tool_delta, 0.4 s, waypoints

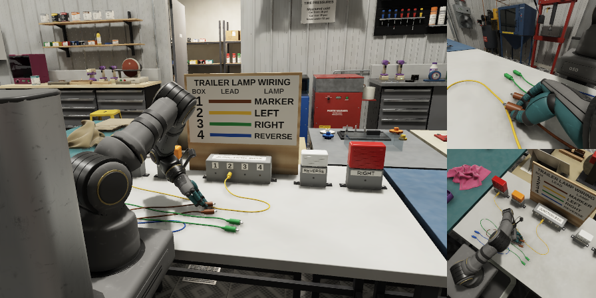R -70 445 908, 64 77 6, 9 0 -100, 2, tips 13 29 104, 13 52 105, 6 36 60. Base. Camera 463, -1 29 96, 100 3 0

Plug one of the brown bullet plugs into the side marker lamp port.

R495445423530499474498t500504499i501496499m500500497 B500500500
